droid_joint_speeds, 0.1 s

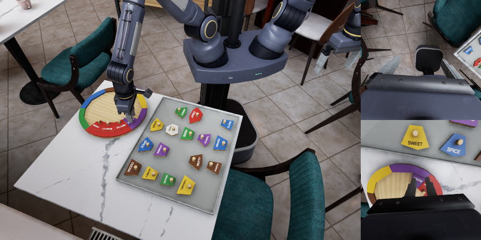R joints 60 26 9 100 -25 41 -107, 301 -547 813, 0 0 -100, 95 -32 0, 24. L joints -24 15 -10 100 -18 72 21, 418 171 1025, 0 0 -100, 0 -100 0, 110. Torso joints 478. Base. Camera 944 -489 1532, -62 14 -77, 22 98 0

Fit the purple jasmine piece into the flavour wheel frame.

[-0.55, 0.15, -0.04, -0.09, -0.16, 0.09, 0.61, 0.72, 0.00, -0.01, 0.00, 0.01, 0.00, 0.00, 0.01, 0.00, 0.000, 0.000, 0.000, 0.00]
